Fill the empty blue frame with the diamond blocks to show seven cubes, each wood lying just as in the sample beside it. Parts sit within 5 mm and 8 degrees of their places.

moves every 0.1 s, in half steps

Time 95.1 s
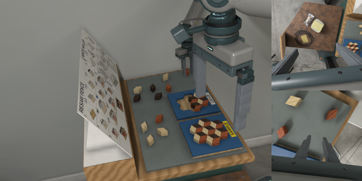C534 R550723610500600499593500537039e598592636 L533606376500600501461500592128e611553345

R508498645502518502500e534480506
R508506623502516502500e521494504
R506516593502514502500
R503516555
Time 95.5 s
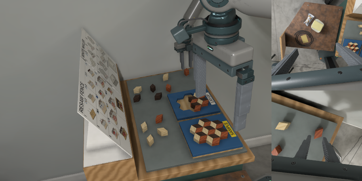C534 R551725629500600500596500529039e603589637 L533606376500600501461500592128e611554345

R503510528502506500500
hold
hold
hold
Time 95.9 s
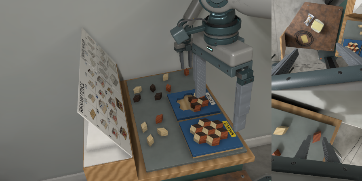C534 R551726631500600500596500527039e602590637 L533607376500600501461500592128e611554345

hold
R504514497
R502530498
R502532498
R502522500
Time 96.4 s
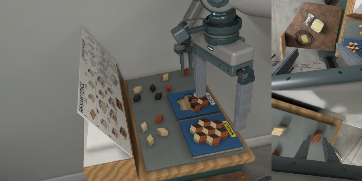C534 R551729631500600500596500527039e599592636 L533606376500600501461500592128e611553345

hold
hold
hold
R502498498500498500475
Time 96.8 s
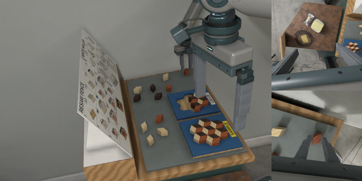C534 R551731631500600500596500527039e599593636 L533606376500600501461500592128e611553345

hold
hold
hold
R502494498
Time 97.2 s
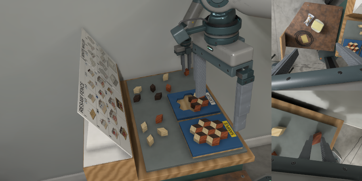C534 R551731631501600500596499528026e598593636 L533606376500600501461500592128e611553345

R502476498498504502500
R503456493498510502500
R504440477500518500500
R501434455500526500500
